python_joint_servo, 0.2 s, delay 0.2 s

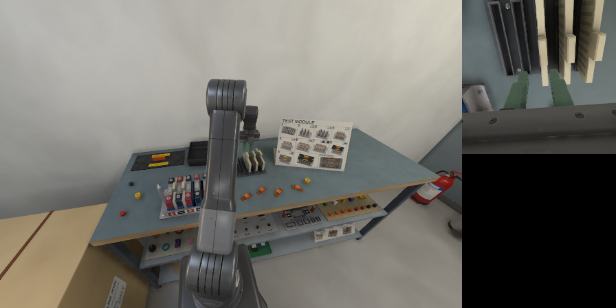R joints 18 46 64 0 70 -19, 605 -249 149, 0 1 -100, 1 -100 -1, 28. Torso joints 530. Base. Head -11 38. Camera -82 -18 684, 77 -15 -62, -19 -98 0
arm.servo_j([0.321, 0.801, 1.121, 0.005, 1.222, -0.329])
arm.gripper.move(0.028)
torso.move(0.530)
base.move(0.000, 0.000, 0.000)
head.move(-0.192, 0.662)

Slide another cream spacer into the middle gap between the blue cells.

arm.servo_j([0.334, 0.819, 1.095, 0.001, 1.226, -0.340])
